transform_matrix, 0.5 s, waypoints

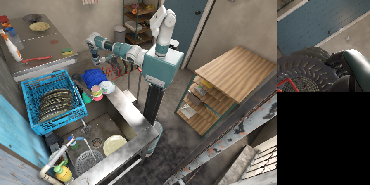R -238 -563 300, -51 38 -77, -83 -1 55, 58, tips 15 15 124, 21 88 125, 4 87 125, -13 83 121, -28 92 108. Base. Camera 771 194 1251, -61 -26 -75, -48 87 9
matrix: -0.204 -0.833 -0.514 -0.238 -0.925 -0.008 0.380 -0.563 -0.320 0.553 -0.769 0.300; gripper: 0.058; thumb: 0.015 0.015 0.124; index: 0.021 0.088 0.125; middle: 0.004 0.087 0.125; ring: -0.013 0.083 0.121; little: -0.028 0.092 0.108
base: 0.000 0.000 0.000

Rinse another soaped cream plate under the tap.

matrix: -0.204 -0.833 -0.514 -0.235 -0.925 -0.008 0.380 -0.566 -0.320 0.553 -0.769 0.307; gripper: 0.053; thumb: 0.015 0.013 0.124; index: 0.021 0.080 0.125; middle: 0.004 0.081 0.125; ring: -0.013 0.080 0.121; little: -0.028 0.084 0.109
